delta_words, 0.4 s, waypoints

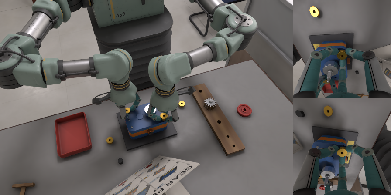R -103 672 438, 1 100 0, 7 0 100, 22, tips 0 -19 145, 17 9 145, -16 9 145. L 32 671 410, 0 100 0, 70 0 -72, 23, tips 0 19 146, 17 -10 145, -18 -9 146. Base. Camera 763, -4 80 59, 100 5 0

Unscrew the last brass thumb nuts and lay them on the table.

R right 0 ccw 39 close 16t500510495i486492493m512492494 L up 1 ccw 39 close 18t500492496i491506496m511505495 B500500500
